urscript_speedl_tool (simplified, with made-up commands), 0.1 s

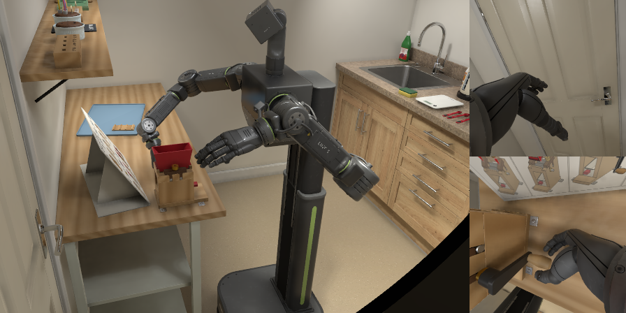R -241 869 1512, 85 32 -41, -41 90 -16, 39, tips 12 14 104, 20 66 105, 5 65 105, -8 34 55, -18 33 50. L -37 473 879, -61 79 8, 63 42 65, 81, tips 13 10 103, 18 -89 104, 3 -90 105, -11 -90 102, -24 -88 86. Base. Camera 924, 1 47 88, 100 -2 0

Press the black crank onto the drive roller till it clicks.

right: speedl(in_tool([0.017, -0.020, -0.043, -0.33, 0.69, -0.51]), a=5)
right: rq_move(80)
right: set_thumb([0.000, 0.000, 0.000])
right: set_index([0.000, 0.000, 0.000])
right: set_middle([0.000, 0.000, 0.000])
right: set_ring([0.000, 0.000, 0.000])
right: set_little([0.000, 0.000, 0.000])
left: speedl(in_tool([0.000, 0.000, 0.000, 0.00, 0.00, 0.00]), a=5)
left: rq_move(0)
left: set_thumb([0.000, 0.000, 0.000])
left: set_index([0.000, 0.000, 0.000])
left: set_middle([0.000, 0.000, 0.000])
left: set_ring([0.000, 0.000, 0.000])
left: set_little([0.000, 0.000, 0.000])
set_base([0.000, 0.000, 0.00])
